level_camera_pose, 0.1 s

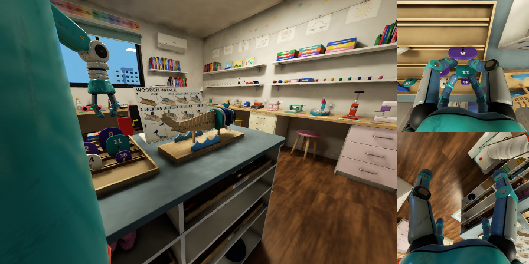R 353 -91 -64, 0 100 0, -62 0 78, 126, tips 0 -73 123, 72 0 123, 0 72 123, -72 0 123. L -360 87 517, 0 100 0, 12 0 99, 32, tips 0 23 123, 23 0 123, 0 -23 123, -23 0 124. Base. Head 52 17. Camera 1088, 0 30 95, 100 0 0
R588477234500600500438500578126t500500500i500500500m500500500r500500500 L410522379500600500512500599032t500500500i500500500m500500500r500500500 B500500500 E500500

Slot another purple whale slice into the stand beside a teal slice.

L410524379500600500512500599033t500499499
